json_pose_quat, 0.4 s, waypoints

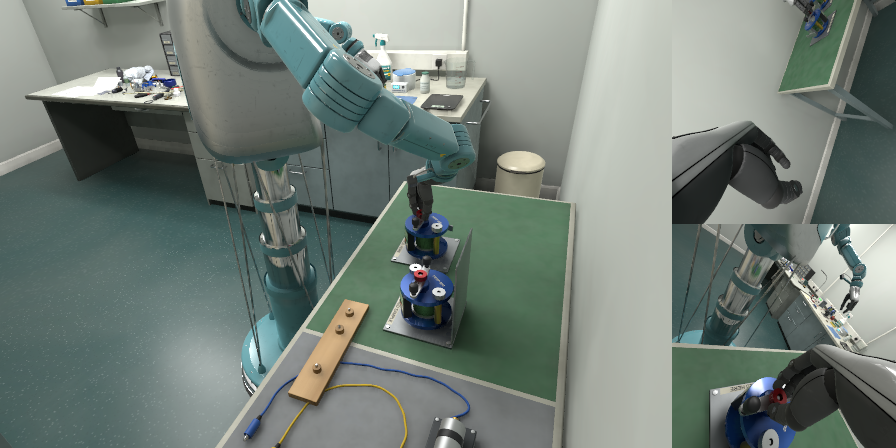R 274 -371 118, 0 0 -100, 8 100 0, 16, tips 15 31 124, 24 62 125, 6 62 125. L 459 297 210, 31 14 -94, -42 91 0, 11, tips 16 -28 124, 16 -65 125, 6 -43 74. Base. Camera -156 -1148 656, 23 81 -53, 94 -33 -9
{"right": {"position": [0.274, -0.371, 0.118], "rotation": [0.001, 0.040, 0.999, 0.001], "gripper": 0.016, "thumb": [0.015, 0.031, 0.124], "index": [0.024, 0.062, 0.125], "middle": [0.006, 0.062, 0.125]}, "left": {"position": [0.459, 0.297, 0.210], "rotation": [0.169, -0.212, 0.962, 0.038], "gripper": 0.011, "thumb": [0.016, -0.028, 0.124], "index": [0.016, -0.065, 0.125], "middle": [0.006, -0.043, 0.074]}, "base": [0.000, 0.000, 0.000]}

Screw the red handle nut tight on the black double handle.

{"right": {"position": [0.274, -0.371, 0.119], "rotation": [0.002, -0.286, 0.958, 0.002], "gripper": 0.022, "thumb": [0.014, 0.028, 0.124], "index": [0.024, 0.065, 0.125], "middle": [0.006, 0.067, 0.125]}, "left": {"index": [0.015, -0.065, 0.125]}}
